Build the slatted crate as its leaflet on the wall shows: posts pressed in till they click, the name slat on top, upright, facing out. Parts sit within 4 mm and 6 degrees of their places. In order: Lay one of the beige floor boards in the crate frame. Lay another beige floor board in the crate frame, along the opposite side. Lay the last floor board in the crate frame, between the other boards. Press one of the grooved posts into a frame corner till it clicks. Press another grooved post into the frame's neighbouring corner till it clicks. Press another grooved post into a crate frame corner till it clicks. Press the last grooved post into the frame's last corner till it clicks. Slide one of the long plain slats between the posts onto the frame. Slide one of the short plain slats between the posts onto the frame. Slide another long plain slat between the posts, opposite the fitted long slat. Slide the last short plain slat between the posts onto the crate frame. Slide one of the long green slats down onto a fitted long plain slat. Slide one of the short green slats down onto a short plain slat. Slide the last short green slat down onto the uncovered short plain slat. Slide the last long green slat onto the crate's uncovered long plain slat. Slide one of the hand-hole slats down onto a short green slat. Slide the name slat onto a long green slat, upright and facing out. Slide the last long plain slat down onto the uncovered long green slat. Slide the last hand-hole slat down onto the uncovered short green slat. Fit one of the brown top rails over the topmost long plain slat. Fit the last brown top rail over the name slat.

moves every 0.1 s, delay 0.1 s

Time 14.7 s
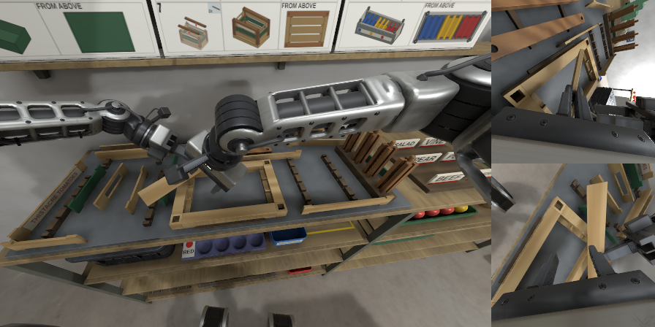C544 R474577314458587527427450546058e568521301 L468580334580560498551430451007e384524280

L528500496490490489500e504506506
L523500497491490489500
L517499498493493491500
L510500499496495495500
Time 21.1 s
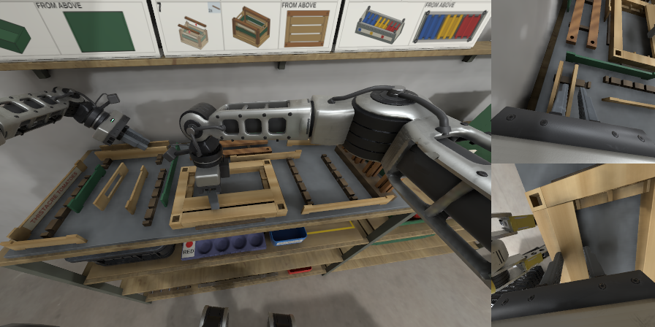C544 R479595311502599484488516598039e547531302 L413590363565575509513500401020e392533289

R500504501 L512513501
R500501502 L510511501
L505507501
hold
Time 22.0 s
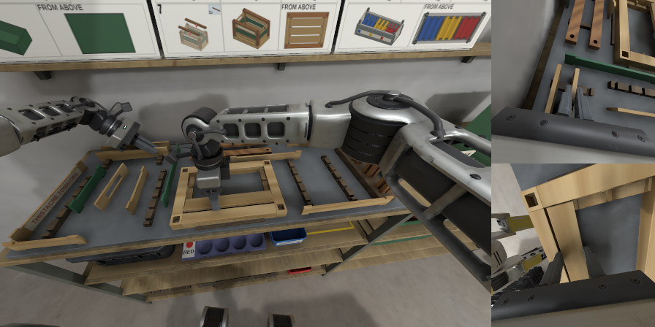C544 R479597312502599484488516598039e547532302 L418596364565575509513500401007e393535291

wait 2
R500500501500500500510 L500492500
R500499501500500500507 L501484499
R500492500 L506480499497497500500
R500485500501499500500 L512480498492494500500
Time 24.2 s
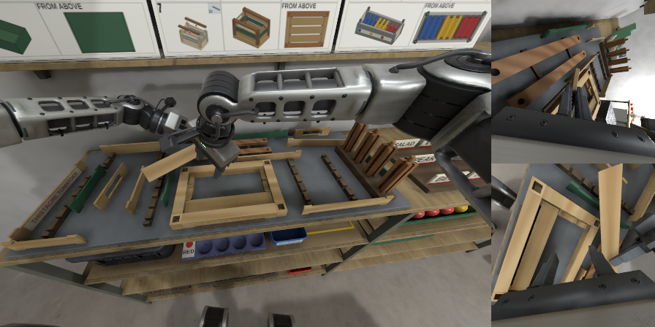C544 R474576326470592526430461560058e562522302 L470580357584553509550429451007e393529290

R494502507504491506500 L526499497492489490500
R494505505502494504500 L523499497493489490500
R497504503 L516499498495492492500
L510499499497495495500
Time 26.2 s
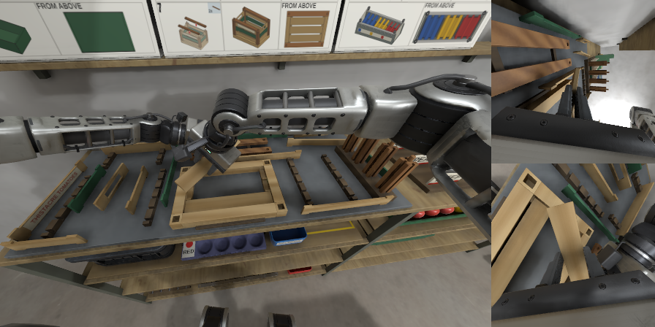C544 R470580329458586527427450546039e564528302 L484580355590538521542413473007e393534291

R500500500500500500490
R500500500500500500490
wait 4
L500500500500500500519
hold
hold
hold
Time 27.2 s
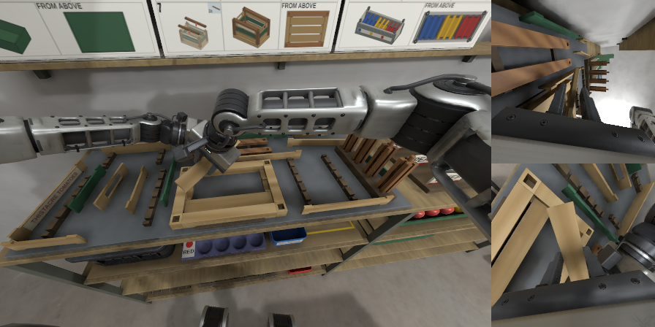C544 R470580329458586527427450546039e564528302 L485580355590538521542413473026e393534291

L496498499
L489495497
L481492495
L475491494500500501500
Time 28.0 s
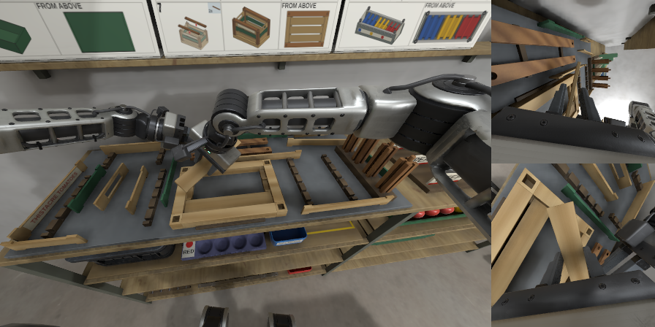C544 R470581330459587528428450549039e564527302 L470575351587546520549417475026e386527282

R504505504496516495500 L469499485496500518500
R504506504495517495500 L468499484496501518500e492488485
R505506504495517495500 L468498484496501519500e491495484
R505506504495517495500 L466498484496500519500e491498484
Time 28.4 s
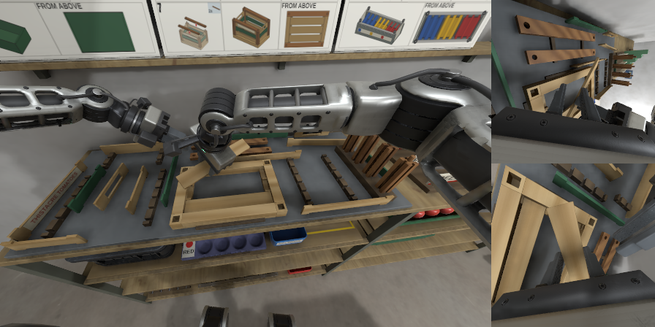C544 R472583331472591530438459567039e558526302 L457574344572568517570431479026e381519275

R505507504494517495500 L466497484495500518500e492501486
R504507504494517496500 L466497483495500518500e494502489
R504507504494517497500 L465498483496500519500e495498489
R504507503493517497500 L466497483496501519500
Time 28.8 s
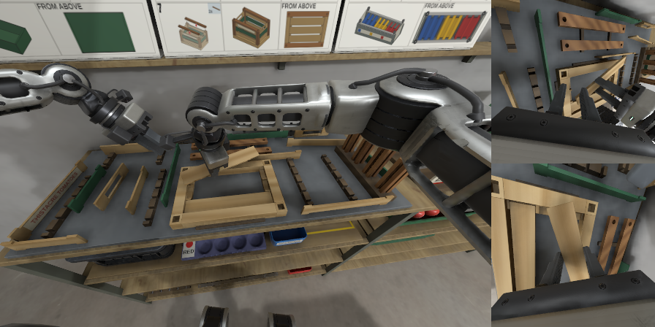C544 R474586333486595527456470584039e551526302 L442573337550586512586452484026e378519268

R503508502493517497500 L467496484495500519500
R503509502494516498500 L468497485495500519500
R503510502495513499500 L470497486495501518500
R502512501496509499500 L472496486495501517500
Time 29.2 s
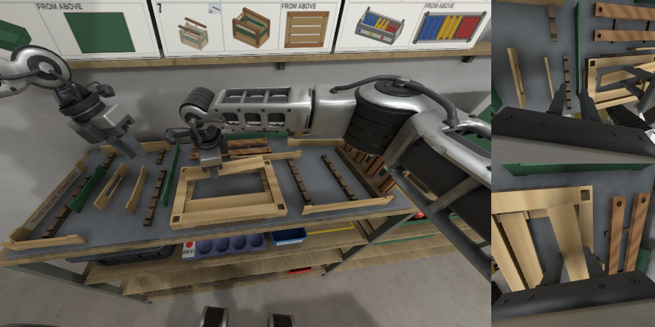C544 R476590334496598519478480596039e546528302 L427572330524597506596477486026e376517265

R501511500498505499500 L477497489496500515500
L484498493498500511500
L492499496499500507500
L497500498
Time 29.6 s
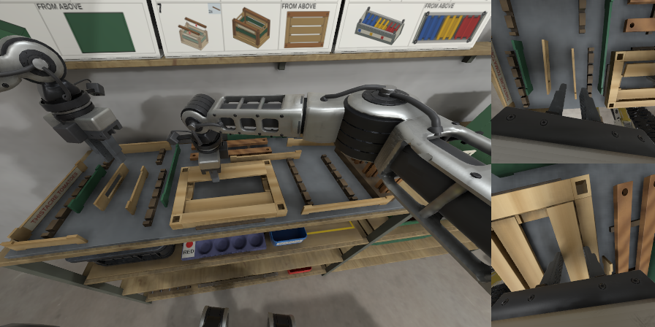C544 R476594335499599516487484598039e544530302 L417571325502600501599498487026e376516264

hold
hold
R499503501500500501500
R499505501
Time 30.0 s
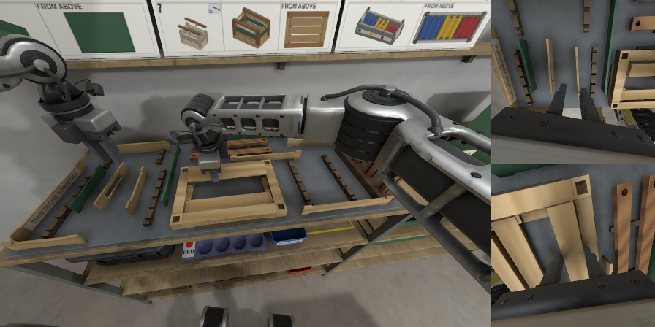C544 R476594335499599516487484598039e544530302 L416571324500600501599500487026e376516264

R500507501
R500506500
R500503499
R500501498
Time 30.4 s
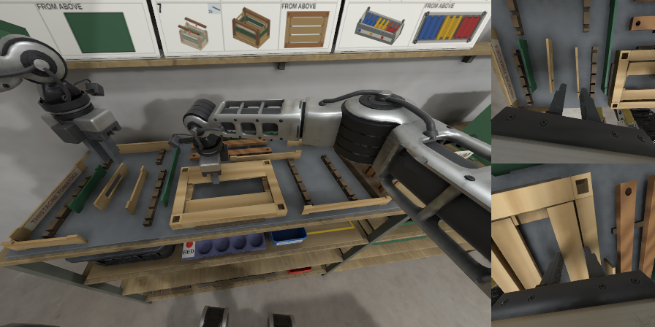C544 R476596335498599516487484598039e544532301 L416571324500600501599500487026e376516264

R500500498
hold
hold
R500500500499500500510 L499497500499502500500
R500498500500500500507 L499496501497505501500
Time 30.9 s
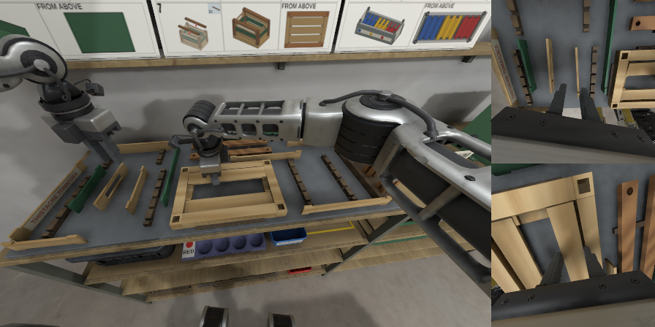C544 R476596334498599516487484598039e544532302 L416571324500600501599500487026e376516264

R500492500500500500500 L498500503495509502500
R500485500500501500500 L496507505494513502500
R501484501500506500500 L494512506494516503500
R503487501500511500500 L494514506493516504500
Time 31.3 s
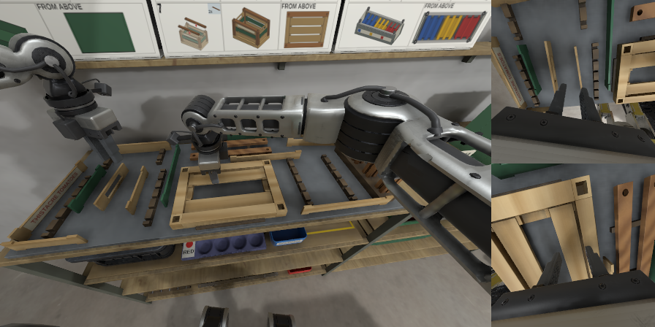C544 R476593334498599516488484598046e544530302 L415571326497600494596501473026e378514268

R504490501500515500500 L494516507493516505500
R505492501500517500500 L493517508494516505500
R505493501501518500500 L492517510494516506500
R505494501501518500500 L492517511494516506500
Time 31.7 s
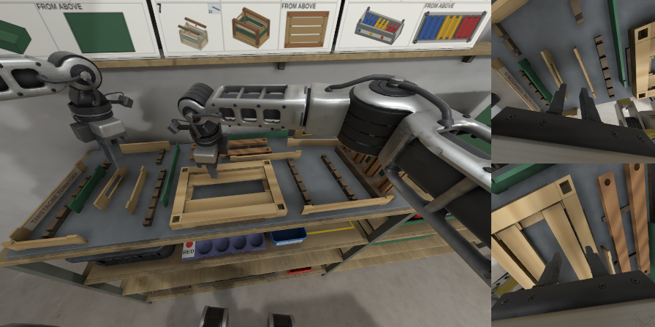C544 R477588335501599516509484598046e544527302 L412578329488598485587503450026e383514275

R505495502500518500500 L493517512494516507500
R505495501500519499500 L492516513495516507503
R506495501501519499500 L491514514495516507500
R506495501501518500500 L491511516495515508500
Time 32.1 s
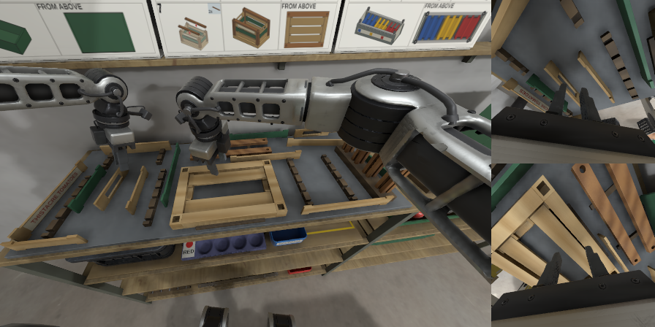C544 R480586335506599516537483592046e543526301 L408585334474595481571505430029e389514284

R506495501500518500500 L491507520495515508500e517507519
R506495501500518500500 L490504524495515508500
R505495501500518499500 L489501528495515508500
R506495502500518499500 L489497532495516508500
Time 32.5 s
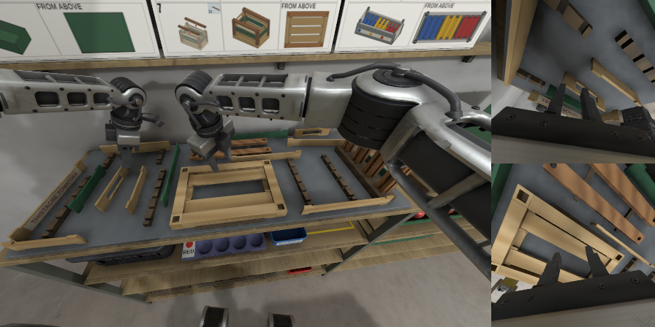C544 R482583336511598514561482578046e543524301 L404589343458589481552506415029e397517292

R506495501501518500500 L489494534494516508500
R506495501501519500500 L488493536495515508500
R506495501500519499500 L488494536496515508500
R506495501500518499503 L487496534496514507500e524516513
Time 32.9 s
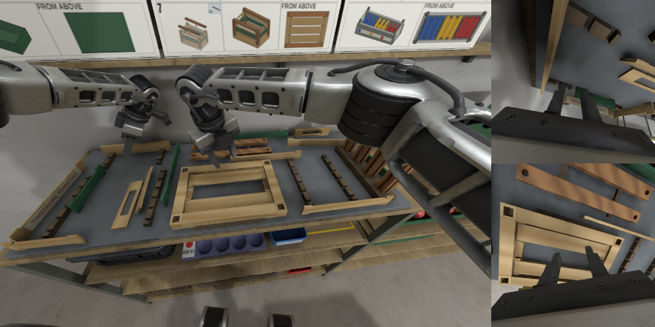C544 R485581336515598511580481557046e543523301 L399587358444581485530503405029e408520301

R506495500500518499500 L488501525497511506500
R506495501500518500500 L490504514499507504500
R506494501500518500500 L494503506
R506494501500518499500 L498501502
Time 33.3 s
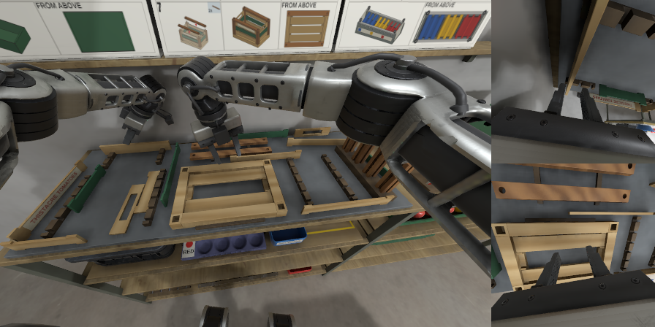C544 R488579337518598506593481532049e542522301 L394587368435576491514499401029e417525305

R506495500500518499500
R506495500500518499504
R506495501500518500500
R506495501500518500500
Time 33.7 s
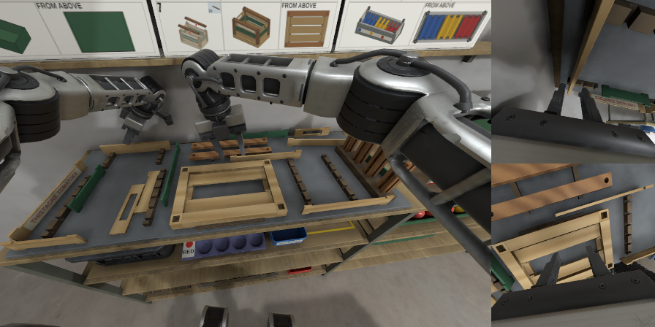C544 R490576337520598501598480505053e542521301 L393587369435575491513500401029e417526306

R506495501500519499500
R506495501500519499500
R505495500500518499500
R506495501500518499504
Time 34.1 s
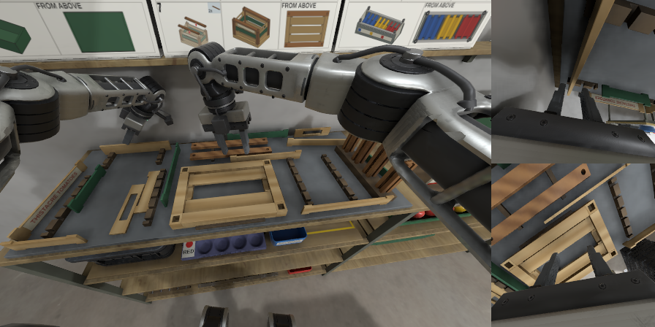C544 R493574337520598495595479477053e542521301 L393587369435576492513500401029e417525305

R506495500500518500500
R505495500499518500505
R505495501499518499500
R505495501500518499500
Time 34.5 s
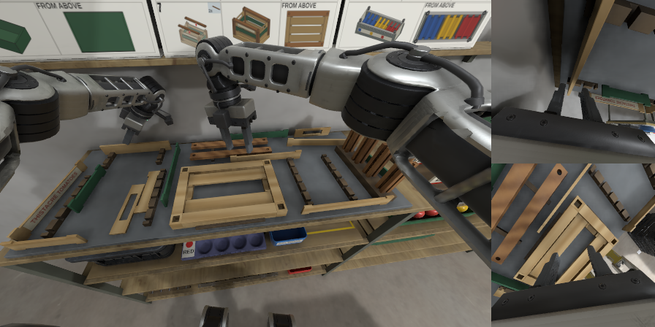C544 R495572337519598489585478451053e543520301 L393587369435575492513500401029e417525306

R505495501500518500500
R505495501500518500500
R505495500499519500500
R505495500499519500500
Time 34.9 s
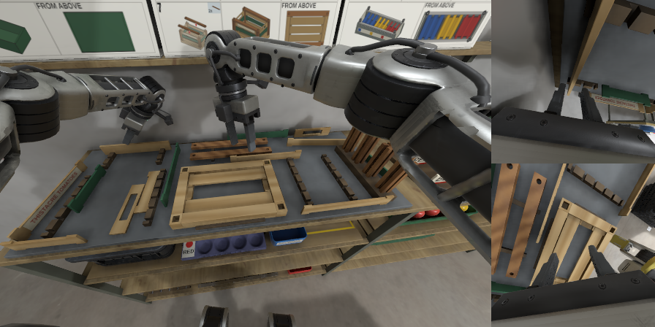C544 R498569338515597484567478430058e545520301 L393587369435576492513500401029e417525305

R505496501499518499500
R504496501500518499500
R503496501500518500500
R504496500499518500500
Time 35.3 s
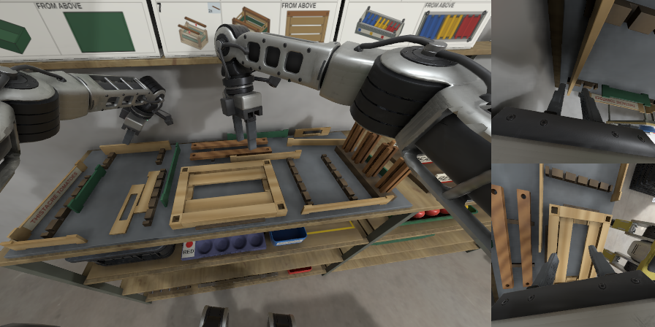C544 R500567338511597479544477413058e547519301 L393587369435576492513500401029e417525305

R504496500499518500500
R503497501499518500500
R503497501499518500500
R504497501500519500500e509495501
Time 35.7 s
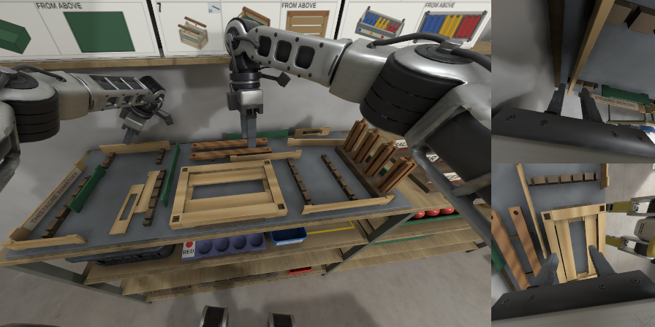C544 R501566338504597476519476405058e550519301 L393587369435576492513500401029e417525306

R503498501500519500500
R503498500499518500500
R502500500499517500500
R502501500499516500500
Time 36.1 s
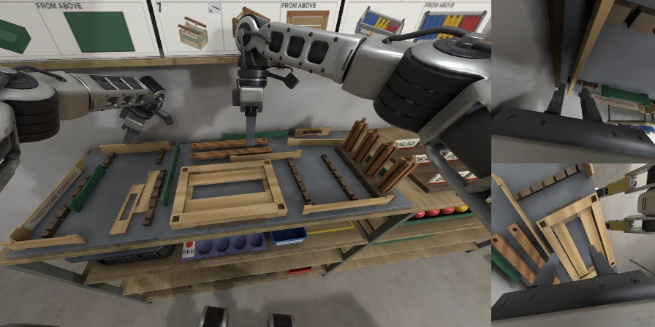C544 R503564339497597475491475404058e554518301 L393587369435576492513500401029e417525306

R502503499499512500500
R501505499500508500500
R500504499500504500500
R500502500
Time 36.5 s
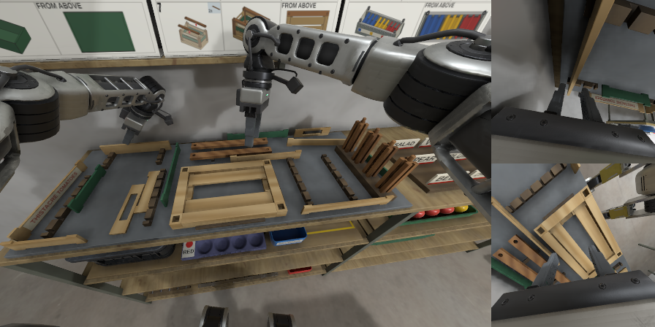C544 R503566338493597475472474408058e558518301 L393587369435576492513500401029e417525305

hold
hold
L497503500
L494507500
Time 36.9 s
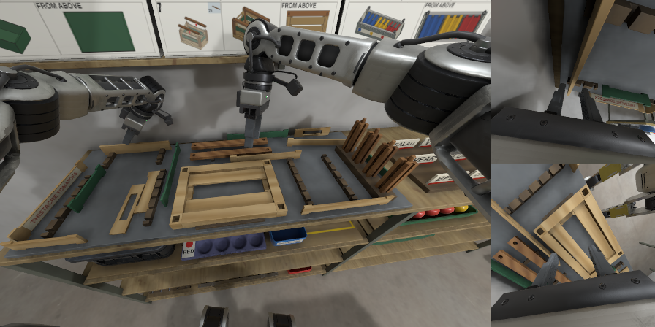C544 R503566338492597475471474408058e559519301 L393587369435576492513500401029e417525306

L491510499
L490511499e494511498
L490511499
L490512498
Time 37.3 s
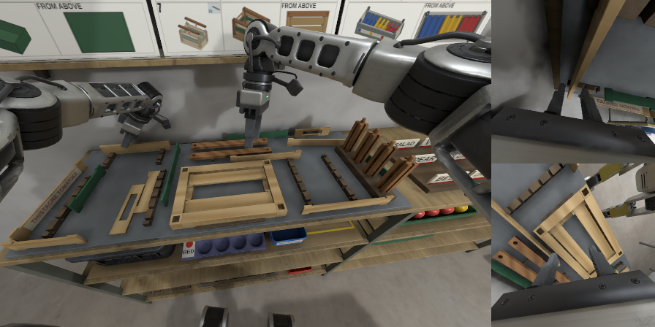C544 R503566338492597475471474408058e559519301 L389592369435576491513500401029e415529305

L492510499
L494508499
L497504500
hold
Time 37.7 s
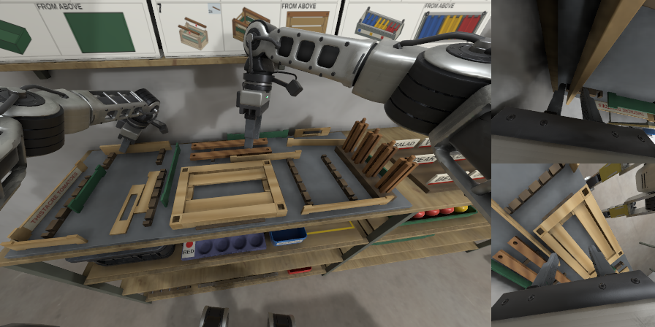C544 R503567338492597475471474408058e559519301 L386596368435575491513500401029e414532305

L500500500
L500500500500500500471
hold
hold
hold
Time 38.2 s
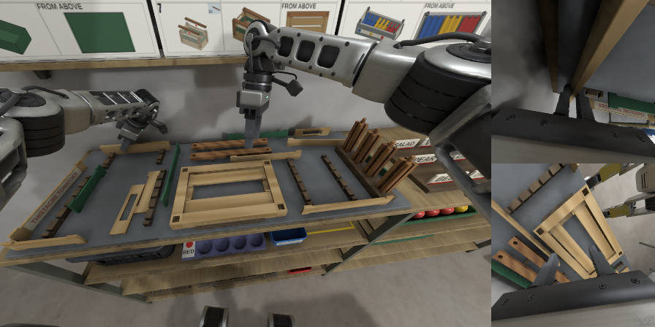C544 R503566338492597475471474408058e559519301 L386596368435575492513500401007e414532305

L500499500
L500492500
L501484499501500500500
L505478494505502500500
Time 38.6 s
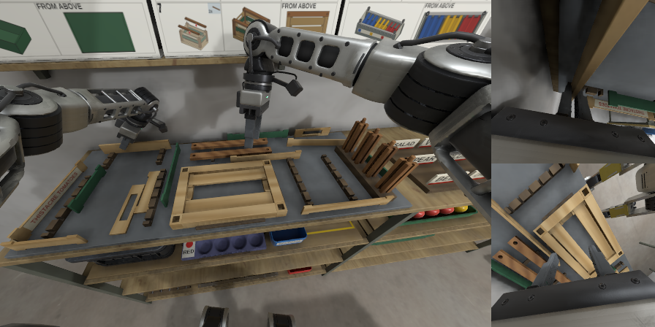C544 R503567338492597475471474408058e559519301 L386594368435575492513500401007e414531304

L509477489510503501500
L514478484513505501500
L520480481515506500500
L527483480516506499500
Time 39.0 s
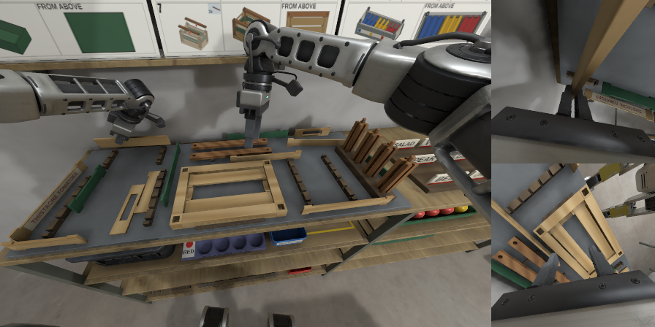C544 R503566338492597475471474408058e559519301 L391584363434575509506517402007e402521297

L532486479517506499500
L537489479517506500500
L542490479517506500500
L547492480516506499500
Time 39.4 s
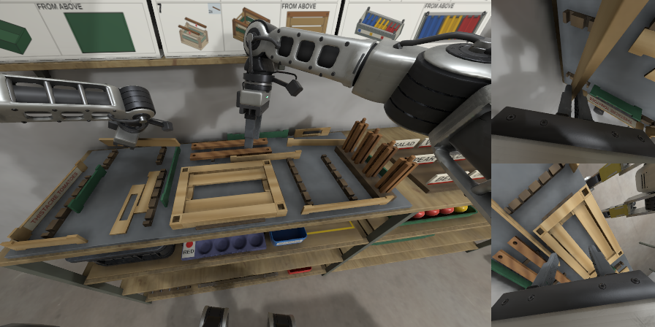C544 R503566338492597475471474408058e559519301 L406578354436569534497542409007e392516288

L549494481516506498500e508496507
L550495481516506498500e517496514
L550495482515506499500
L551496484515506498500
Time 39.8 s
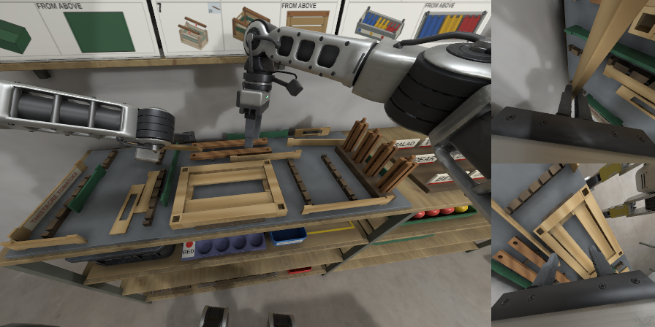C544 R503566338492597475471474408058e559519301 L428574345442559556490564423007e395514291

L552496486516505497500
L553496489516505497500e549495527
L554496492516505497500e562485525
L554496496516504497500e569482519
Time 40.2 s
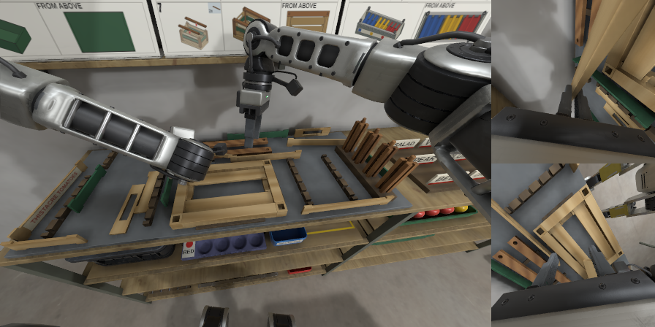C544 R503566338492597475471474408058e559519301 L451572339450545574487581442007e412514302

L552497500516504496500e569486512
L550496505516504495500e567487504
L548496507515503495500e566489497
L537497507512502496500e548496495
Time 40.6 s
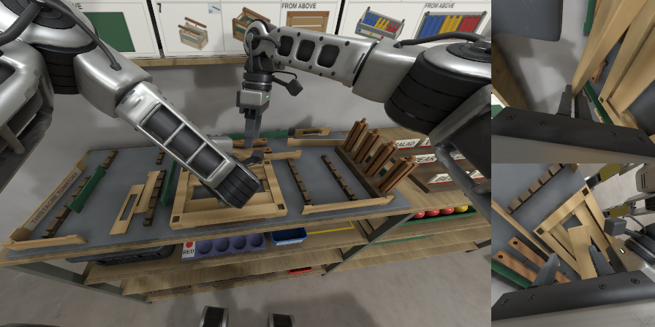C544 R503566338492597475471474408058e559519301 L474571340457528586490593465007e443508308

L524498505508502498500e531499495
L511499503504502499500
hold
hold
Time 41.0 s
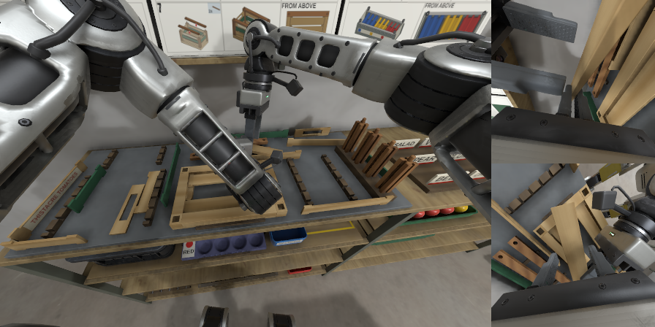C544 R503566338492597475471474408058e558519301 L483570342459519589492597475007e458507306

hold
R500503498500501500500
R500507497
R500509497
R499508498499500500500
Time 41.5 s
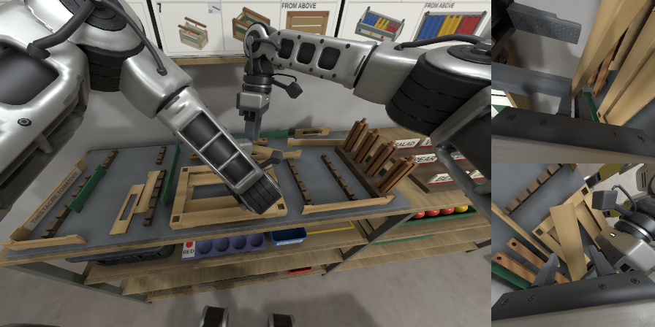C544 R503568338492597475471474408058e559519301 L483570342460520589492597475007e458507306

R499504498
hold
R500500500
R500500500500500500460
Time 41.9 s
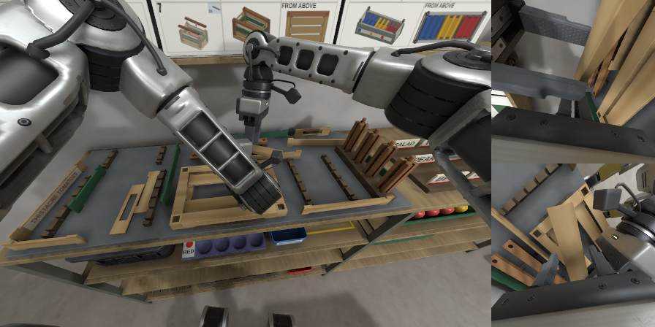C544 R503570337492596474471473408058e560520302 L483570342460520589492597475007e458507306

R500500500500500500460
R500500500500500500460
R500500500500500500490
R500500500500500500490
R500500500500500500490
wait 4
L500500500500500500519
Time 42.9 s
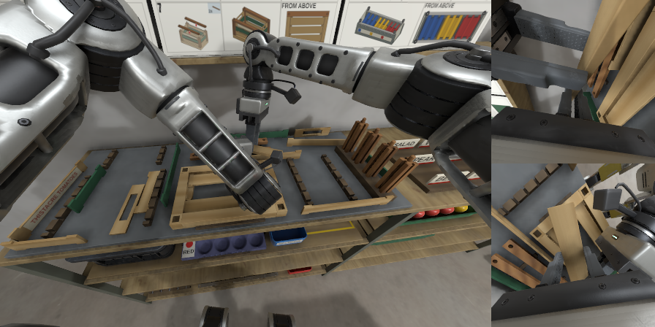C544 R503570337492596474471473408039e560520302 L483570342460520589492596475007e458507306

hold
hold
hold
L502499496e507497497
